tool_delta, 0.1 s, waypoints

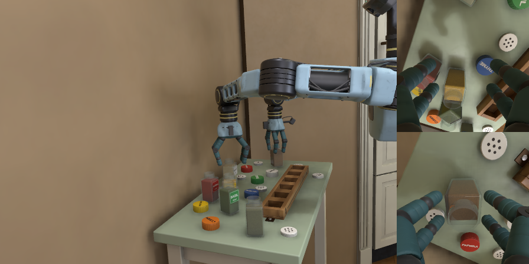R 315 339 1440, 1 100 0, 17 0 -99, 50, tips 19 -33 131, 19 34 131, -19 34 131, -19 -34 131. L 91 293 1126, 0 100 0, 100 0 4, 66, tips 19 41 131, 19 -41 131, -19 -41 131, -19 41 131. Base. Camera 420, -1 17 99, 100 7 0

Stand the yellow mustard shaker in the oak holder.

R501501508501500500489t500506500i500494500m500494500r500506500 L463491499500500416501t500500500i500500500m500500500r500500500 B499500500
